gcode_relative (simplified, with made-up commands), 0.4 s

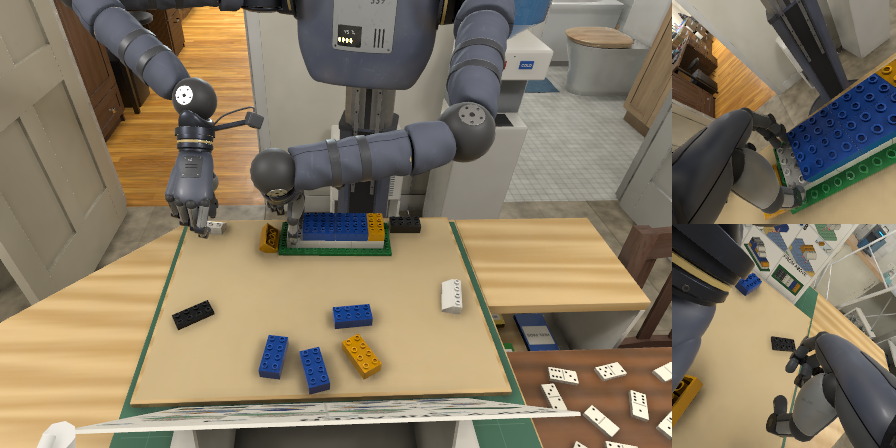R 489 -210 100, 0 -1 -100, 98 21 0, 18, tips 17 23 106, 17 70 107, 6 44 74, -10 41 66, -21 39 60. L 395 -79 49, 1 1 -100, 98 21 1, 57, tips 15 -10 124, 24 -82 125, 6 -82 125, -10 -40 66, -21 -40 59. Base. Camera 1032 123 618, -75 -14 -65, -20 98 2

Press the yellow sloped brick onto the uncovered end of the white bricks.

T2 G91 G1 X-0.1 Y0.5 Z1.8 A-7.6 B-1.8 C0.1 S54.4
T2 M100 (thumb) 0.2 -1.4 0.0
